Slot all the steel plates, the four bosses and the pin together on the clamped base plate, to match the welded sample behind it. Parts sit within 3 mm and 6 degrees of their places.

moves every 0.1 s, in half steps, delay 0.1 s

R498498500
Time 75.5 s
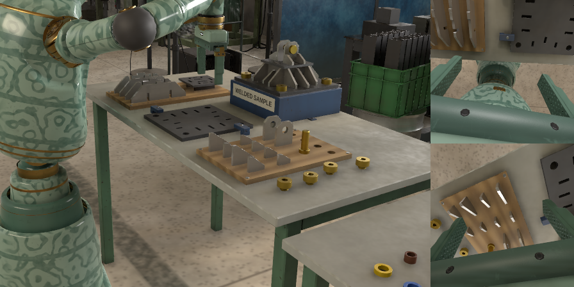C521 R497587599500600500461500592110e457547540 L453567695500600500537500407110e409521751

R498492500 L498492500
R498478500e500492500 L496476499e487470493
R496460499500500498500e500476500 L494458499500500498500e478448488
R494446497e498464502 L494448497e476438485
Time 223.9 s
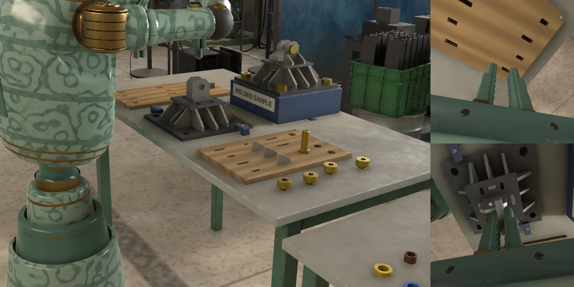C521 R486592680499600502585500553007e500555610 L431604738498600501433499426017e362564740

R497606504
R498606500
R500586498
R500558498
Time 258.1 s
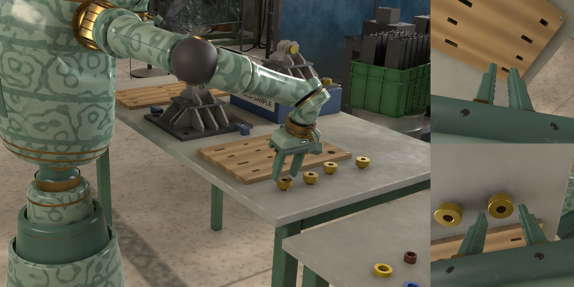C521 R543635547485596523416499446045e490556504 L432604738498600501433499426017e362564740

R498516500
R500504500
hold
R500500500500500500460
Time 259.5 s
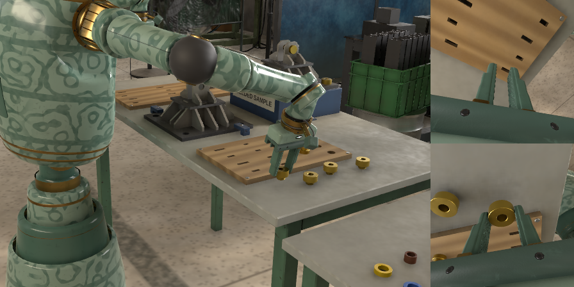C521 R538630553485596522416500446035e489555502 L431604738498600501433499426017e362564740

R433492591
R428498600
R425498602
R425498602
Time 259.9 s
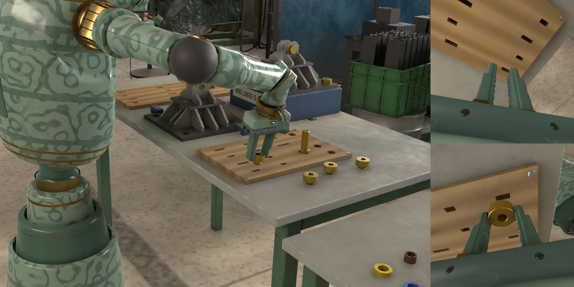C521 R524630573485596522416499446035e491556504 L431604738498600501433499426017e362564740

R427498602500500500500e534514535
R428498600e540514545
R428496600
R425498602
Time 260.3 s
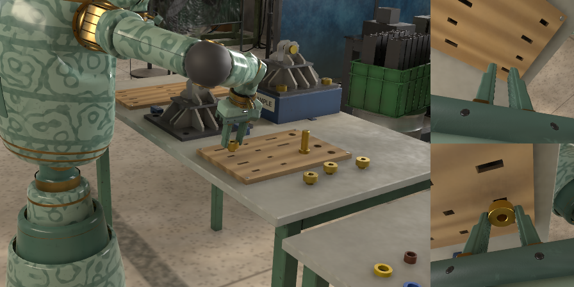C521 R508629594485596522416499446035e499560513 L432604738498600501433499426017e362564740

R427498602
R427496602500500498500
R428496600
R426496600
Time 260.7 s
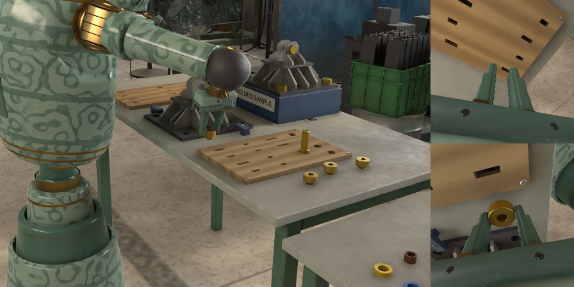C521 R492629615485596522416500446035e508566532 L432604738498600501433499426017e362564740

R428498596
R442500580e520512598
R456506561
R473516533
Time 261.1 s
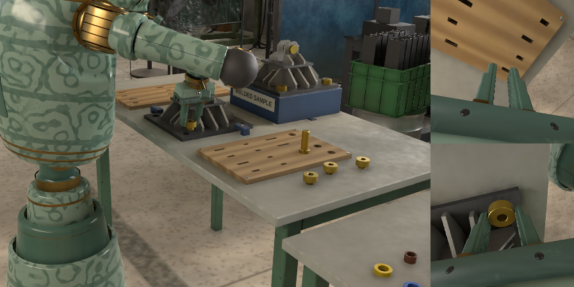C521 R480629633485596522416499446035e513569553 L431604738498600501433499426017e362563740

R487526514
R497518504
hold
hold
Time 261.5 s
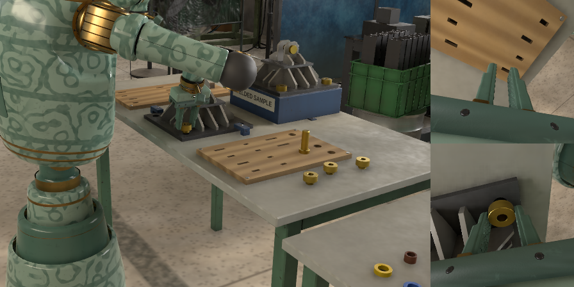C521 R478633635485596522416499446035e513572555 L432604738498600501433499426017e362564740

hold
R500502498502500500500
R500508498
R498508498
R498506498
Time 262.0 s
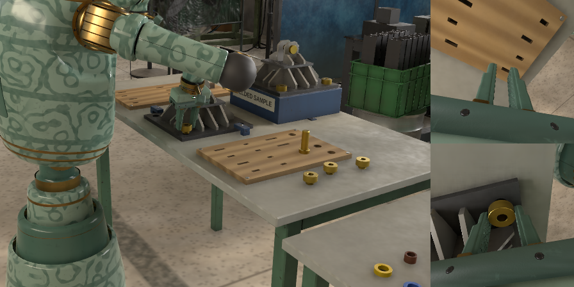C521 R478634635484596523416499446035e512573554 L432604738498600501433499426017e362564740

R498502500
R500502502
R502500500
hold
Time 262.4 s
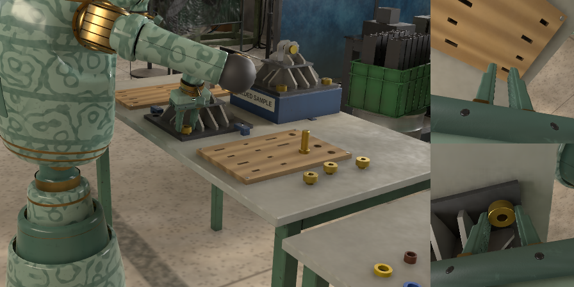C521 R478635635484596523416499446035e512574554 L432604738498600501433499426017e362564740

R502500498
R501500496
R500502498
R498504500500500500500
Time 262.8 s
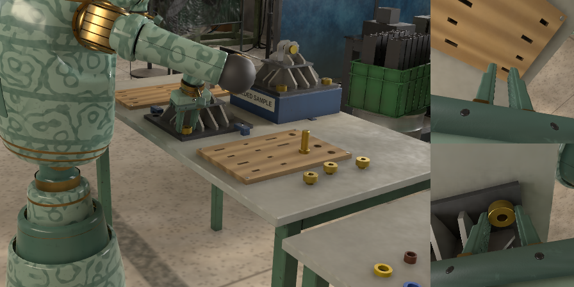C521 R478635634484596523416499446035e512574554 L431604738498600501433499426017e362564740

R498504500
R500504500
R500502500
hold
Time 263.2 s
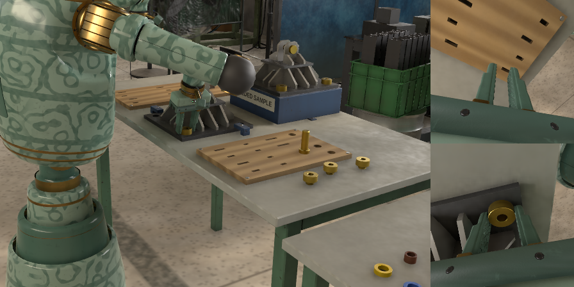C521 R478636635484596523416499446035e512574554 L432604738498600501433499426017e362564740

hold
R498500500500500500513
hold
hold
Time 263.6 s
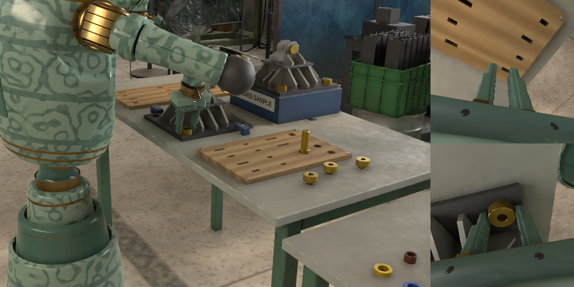C521 R478637635484596523416499446048e512574554 L432604738498600501433499426017e362564740

hold
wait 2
R500480500
R502460498
R514456491500502500500
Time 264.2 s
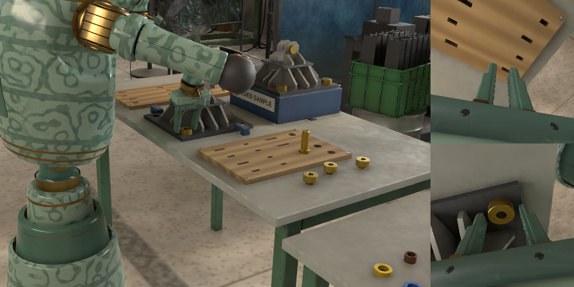C521 R478633635484596523416499446048e513572554 L432604738498600501433499426017e362564740

R529468479500506500500
R556482462500510500500
R582492447500514500503
R596496435500518502500
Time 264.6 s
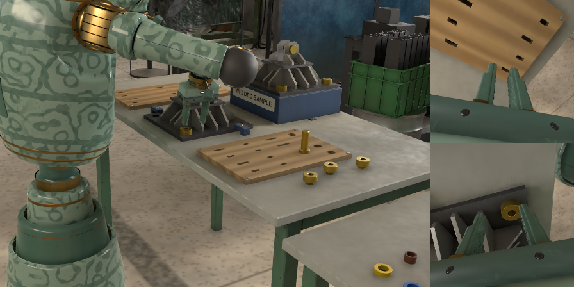C521 R490628627486596524412499452051e512567543 L431604738498600501433499426017e362564740

R601496432500522502500
R605496431498526500500
R605496433498528500500
R603494432500528500500
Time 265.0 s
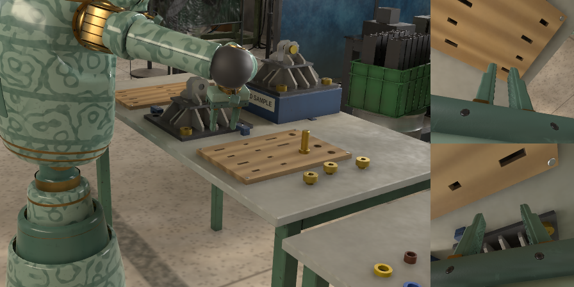C521 R512627613490596526405498468051e507563528 L431604738498600501433499426017e362564740

R603496430500528500503
R605496431498530500500
R605496431498530500500
R605494431498530498500
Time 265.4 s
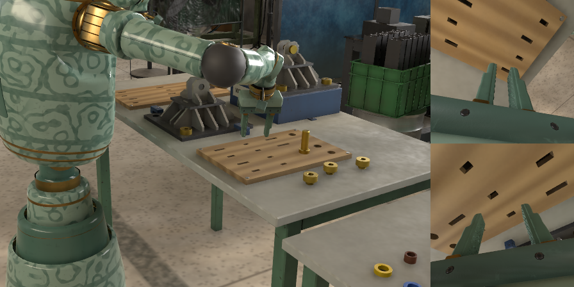C521 R534627599495596527401498489054e504561521 L431604738498600501433499426017e362564740

R603496430498530498500
R603496430500528500500
R605496433500526500500
R602496434498522500500
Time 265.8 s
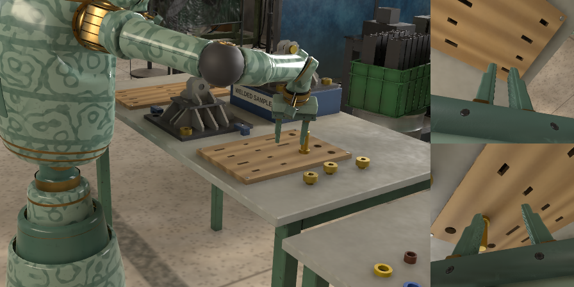C521 R557626584500596528400497509054e504561521 L432604738498600501433499426017e362564740

R596496437498518498500e519498530
R579500448500514498500
R558506464500510498500
R532520480498506500500
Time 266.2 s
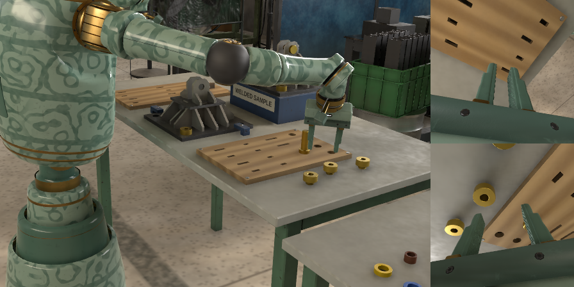C521 R574626573503596528402497520054e507561527 L432604738498600501433499426017e362564740

R514528492
R504520499
hold
hold
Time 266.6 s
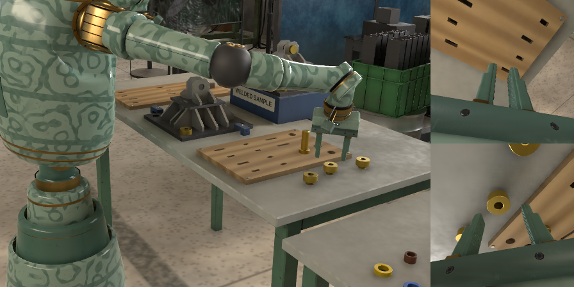C521 R576630572503596527402497521054e508563529 L432604738498600501433499426017e362564740

R498500502
R500502502500500498497
R502514500
R506526501
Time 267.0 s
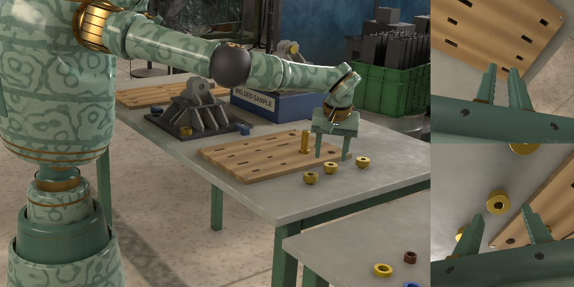C521 R576631572504596527402498521051e508564530 L431604738498600501433499426017e362564740

R506532501500500500494
R502528500
R498518500
hold
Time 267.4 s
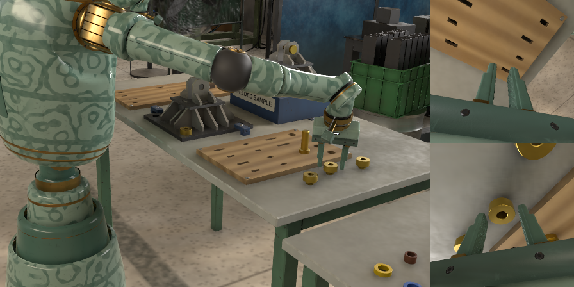C521 R576637572504596527402498521045e508567532 L432604738498600501433499426017e362564740

hold
R500498500500500500460
R500498498500500500460
R500498500500500500490
